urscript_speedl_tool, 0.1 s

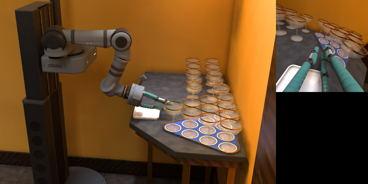R 153 738 1509, 95 28 -10, 19 -84 -52, 25. Base. Camera 801, 0 40 91, 100 -1 0

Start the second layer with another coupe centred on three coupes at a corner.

speedl(in_tool([0.188, -0.084, 0.054, -0.19, -0.27, 0.07]), a=5)
rq_move(205)
set_base([0.000, 0.000, 0.00])
